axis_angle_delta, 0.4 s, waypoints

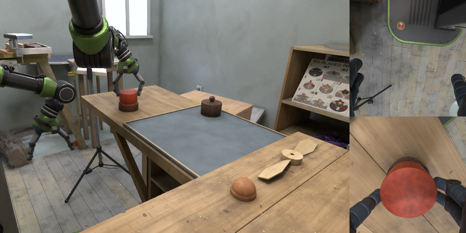R 443 233 877, -1 0 -100, -84 54 1, 70, tips 0 -43 145, 12 44 146, -12 44 146. L 101 222 699, 0 0 -100, -100 0 0, 126, tips 0 75 145, 12 -74 147, -12 -74 147. Base. Camera -68 -714 1196, 59 72 -37, 78 -62 4

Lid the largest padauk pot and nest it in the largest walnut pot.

right position: 0.0 0.2 -0.2; rotation: 0.40 -0.20 -0.90 0.2; gripper: 5.5; thumb: 0.0 2.7 -0.5; index: 0.0 -2.3 -0.3; middle: 0.0 -2.2 -0.3
left position: 0.0 -0.1 0.1; index: 0.0 0.0 0.0; middle: 0.0 0.0 0.0
base: 0.1 0.0 0.0
